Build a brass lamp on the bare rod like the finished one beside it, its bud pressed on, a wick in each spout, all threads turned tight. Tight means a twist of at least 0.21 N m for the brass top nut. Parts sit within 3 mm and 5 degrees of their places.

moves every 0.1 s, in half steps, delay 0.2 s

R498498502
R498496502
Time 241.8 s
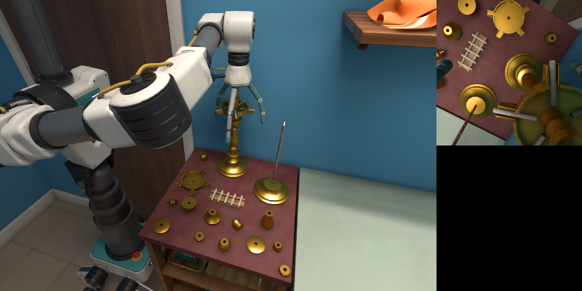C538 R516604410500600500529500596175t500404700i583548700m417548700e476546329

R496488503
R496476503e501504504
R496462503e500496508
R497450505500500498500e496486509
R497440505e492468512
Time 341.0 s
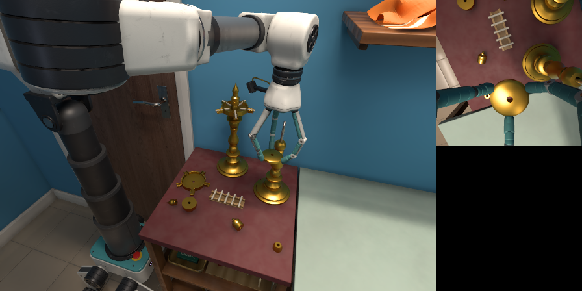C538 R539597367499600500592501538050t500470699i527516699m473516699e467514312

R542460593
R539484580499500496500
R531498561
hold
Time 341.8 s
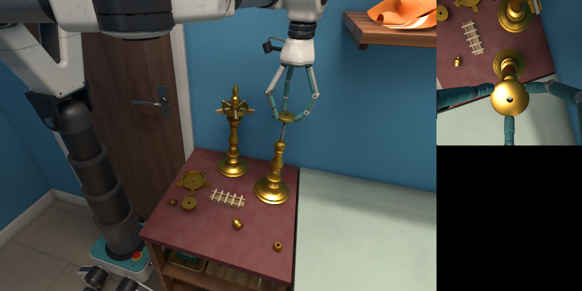C538 R550584390500600499592500538050t500470699i527516699m473516699e474508337

hold
R496502503
R498506502
R498512502498500500500
R498514502t500514497m522490494
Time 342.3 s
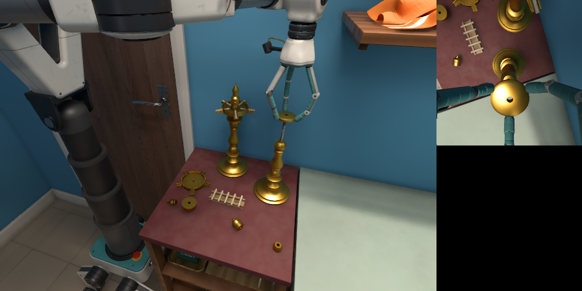C538 R550584390501600500592499538050t500470699i527516699m473516699e474509337

R496514503
R496514503
R496512503
R496516503
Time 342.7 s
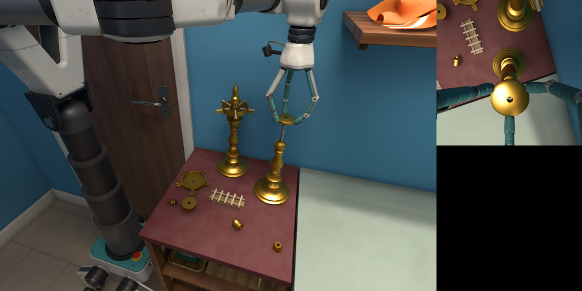C538 R551586390501600499592500538050t500470699i527516699m473516699e474510338

R499512504
R499508504
R496504503
R498504502i477490494
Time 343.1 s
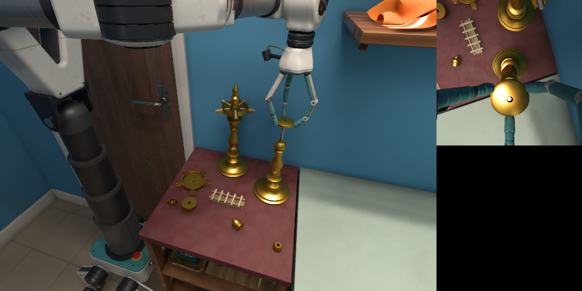C538 R550588390500600499592500538050t500470699i527516699m473516699e474511338

R498504502
R498504502
Re501500506
R499504504
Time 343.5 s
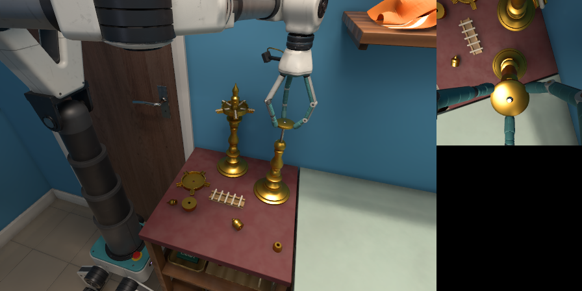C538 R550590390500600499592500538050t500470699i527517699m473516699e474512338

hold
R498506502
R498498502
hold
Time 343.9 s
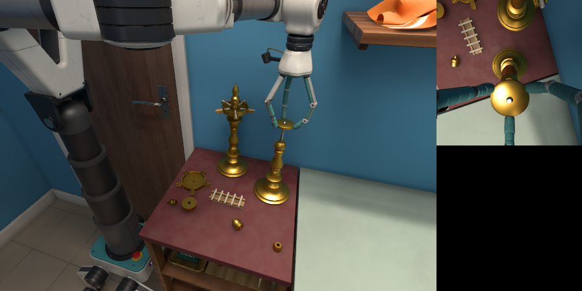C538 R550590390501600499592500538050t500470699i527517699m473516699e474512338

hold
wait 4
R497494505500500498500
R497490505502500498500
hold
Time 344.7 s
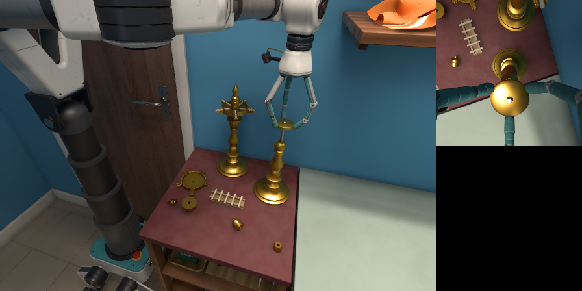C538 R550590390501600499592500538050t500470699i527517699m473516699e474512338

hold
R499496504
R499500504
R499502504
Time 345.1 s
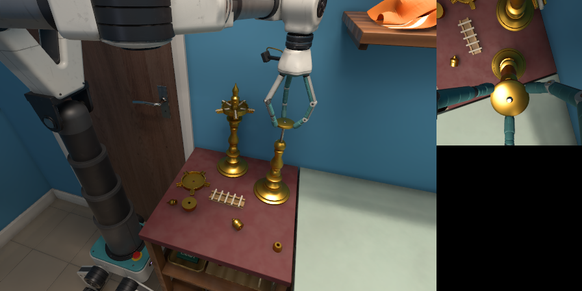C538 R550589390501600500592499538050t500470699i527517699m473516699e474511337

R499502504
R499504504
R499506504
hold
R499506504
R498498502
